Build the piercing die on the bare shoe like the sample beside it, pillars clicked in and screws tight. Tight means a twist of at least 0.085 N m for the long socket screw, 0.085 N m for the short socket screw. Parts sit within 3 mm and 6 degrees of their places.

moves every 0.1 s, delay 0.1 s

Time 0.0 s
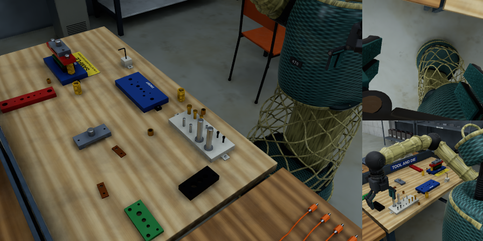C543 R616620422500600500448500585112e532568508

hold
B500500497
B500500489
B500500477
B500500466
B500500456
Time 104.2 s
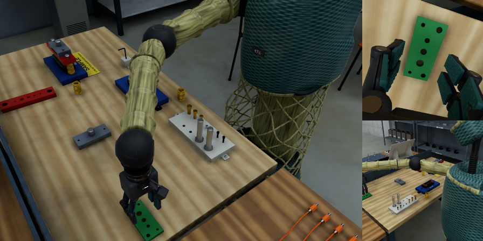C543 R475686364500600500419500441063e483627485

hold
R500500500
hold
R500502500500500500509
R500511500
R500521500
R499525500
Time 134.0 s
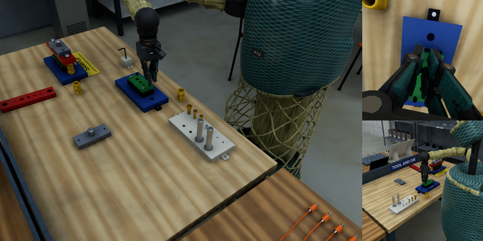C543 R472675506499600500412499453009e442622622

hold
R500501500
R500503499
R500505499
R501505500
R501505500
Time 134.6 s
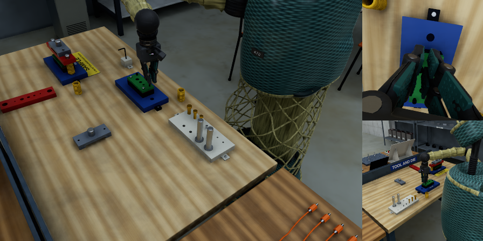C543 R471677506499600500412499453009e442622622

R501505500
R500506500
R500506500
R501505500
R501505500e500506501
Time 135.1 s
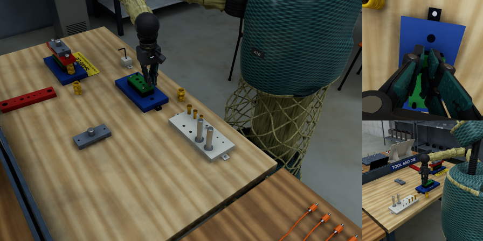C543 R471680506499600500412499453009e442623623

R500505499
R500505500
R500504500
R501505500
R501504499
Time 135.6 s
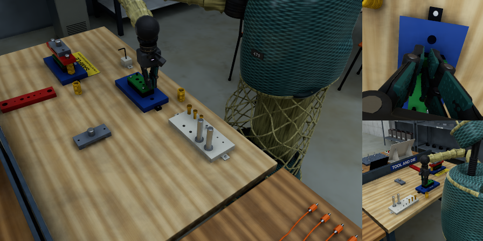C543 R471683506499600500412499453009e442625623

hold
hold
R501500500
hold
hold
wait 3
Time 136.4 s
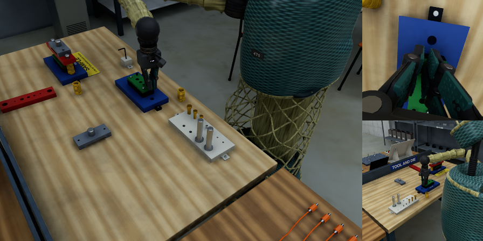C543 R471684506499600500412499453008e442625623

hold
hold
R501500500500500500510
R501500500500500500508
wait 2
R500497500
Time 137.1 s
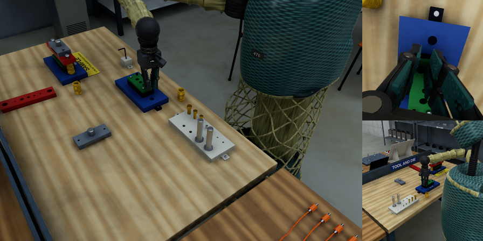C543 R472684506499600500412499453017e442625623

R498487502
R495478508499503500500
R488479520499511500500
R481486532500520500500e514500538
R477493540501526500500e517506543
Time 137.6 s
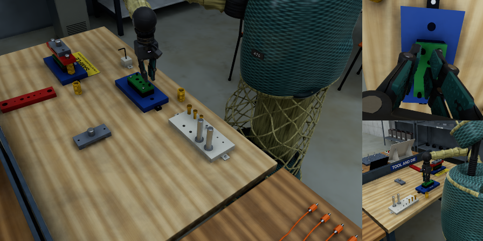C543 R468676512499600499407499463017e444623629

R475495542501528500500
R475495542500528500500
R475496543500528500500
R475496543500528500500
R475497542501528500500
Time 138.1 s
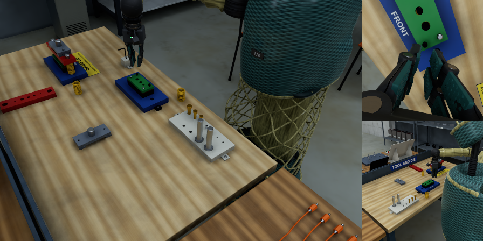C543 R454673536499600499401499515017e456625653

R475496542501528500500
R474495542500528500500
R476496541500527500500
R477496538501526500500
R480496532501522500500
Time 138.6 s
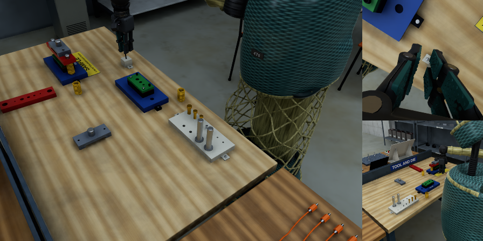C543 R440671559500600499422500563017e471628673

R484497527501518500500
R488498521500514501500
R492498515500510501500
R496499507501505500500
R499499501
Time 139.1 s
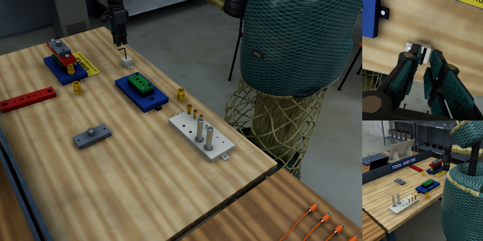C543 R433670571500600499443500582017e479631681

hold
R501499500500500501500
hold
hold
R503509501
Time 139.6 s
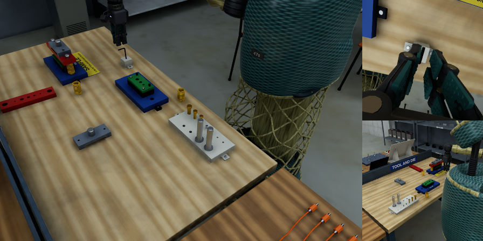C543 R433670571499600500443500582017e479631681

R507519503500499500500
R506523502500498500500
R503522501
R501518499500499500500
R501513500
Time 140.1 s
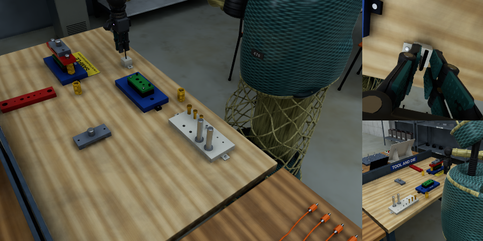C543 R435680572500600500442500581017e481632683

R501507500500499500500
hold
hold
hold
hold
R501499499500500500483
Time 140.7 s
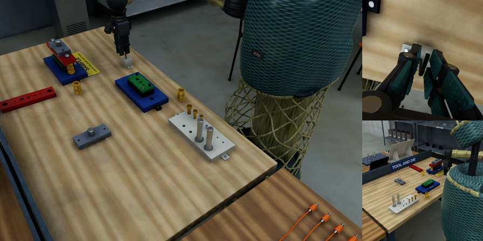C543 R435683572500600500441500581017e481632683

hold
hold
R500500500
R500497500
R500485500
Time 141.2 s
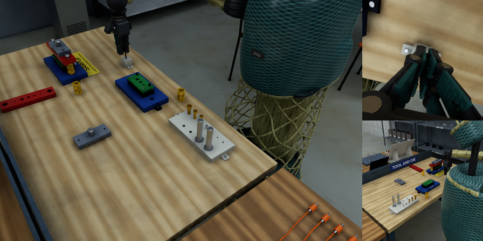C543 R435683572500600500441500581004e481632683

R501472498500499500500
R504466493500493500500
R506467488500483500500
R509476484500467499500
R510486482500453500500
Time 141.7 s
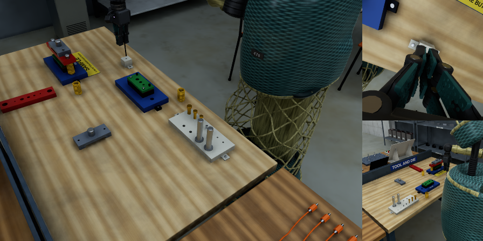C543 R437668569500600500427500568004e479631681

R510491480500446500500
R510493480500445500500
R511494479500445500500
R511494480500445500500
R511493480500445500500e487498485
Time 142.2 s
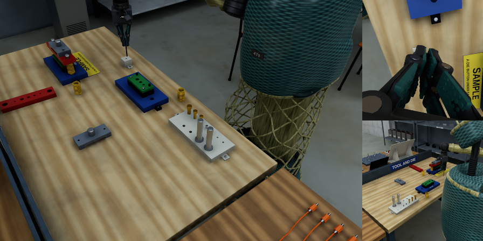C543 R442664559500600500401500485004e472627674

R511493480500445500500e486498485
R511493480500445500500e487497484
R511494480500444499500e487495484
R511494480500445500500e488496484
R510494480499445500500e488495483
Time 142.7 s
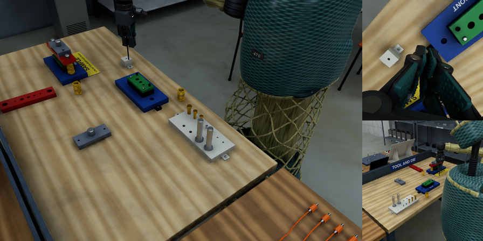C543 R448661548500600500473500404004e465625666

R511494480500445500500e488496483
R511494480500445500500e488495482
R511493480500445500500e488496482
R511493480500445500500e488495481
R510495482500450500500e490496483
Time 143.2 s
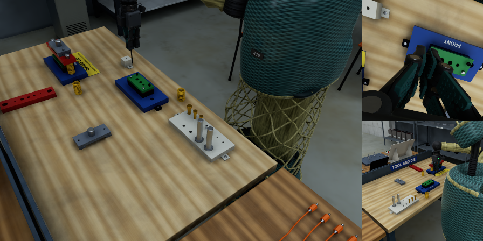C543 R453657537500600500569500428004e458623656

R508495484500456500500e491497485
R505496490499473500500
hold
hold
hold
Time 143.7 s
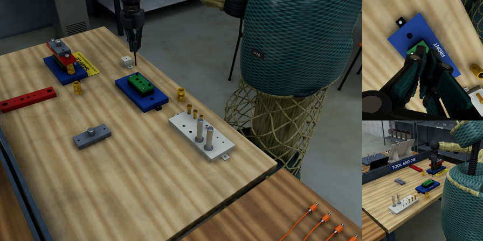C543 R456656532500600499596500472004e454621650

R500499500501500500500
hold
R501500499
hold
hold
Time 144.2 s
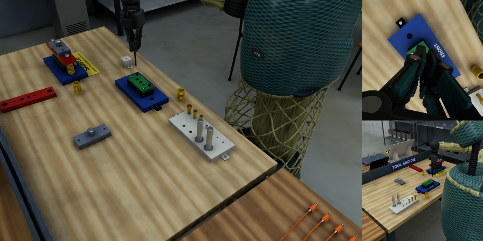C543 R456656532500600500596500472004e454621649

R501506500500510500500
R502513500500520500500
R503515499500524500500
R503514498499522500500
R502512499500514500500
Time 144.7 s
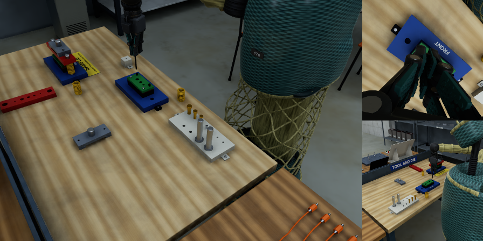C543 R457661531500600500584500446004e454622650

R501510500500505500500
R500510500
R501508499500502500500
R502504498500516500500e499504499
R503502497500532500500e499503498
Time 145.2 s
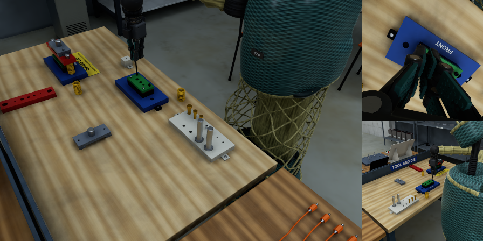C543 R457666531500600500579500438004e454623650

R503502496500543500500
R503502496500548500500
R502502495499550500500e498499496
R501502495500551500500e497501496
R500502494500551499500e497499495
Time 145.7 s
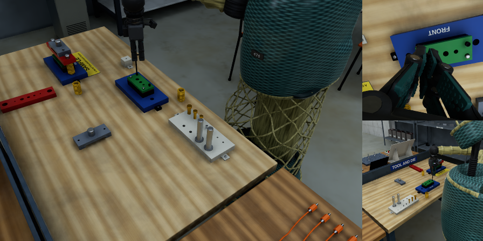C543 R458666529499600500504500400004e453623649

R499501494500552499500e498499495
R498501495500551500500e497499496
R498502496499552500500e498500498
R497502496499552500500e499497498
R497502497500551500500e500498498
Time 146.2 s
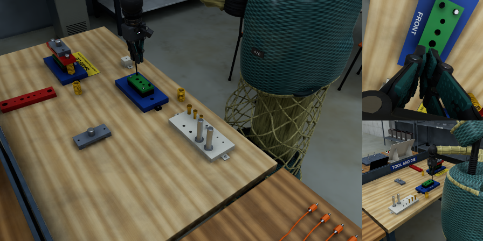C543 R457666527500600500420500440004e452622646

R496502498500551500500
R495502499499551499500
R495502500499551500500e500500501
R496502500500552500500e500502501
R496502501500551500500e501500502
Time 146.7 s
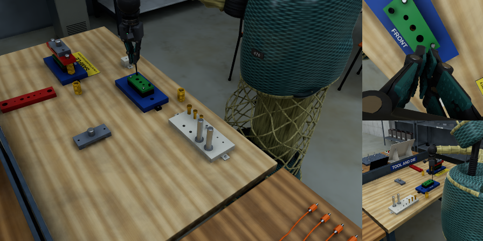C543 R455666526500600499403500523004e452621646

R496502502500552500500e502501503
R497502503500552500500e502499504
R498502504500551500500
R499502504500551500500
R500502505500551500500e503501506
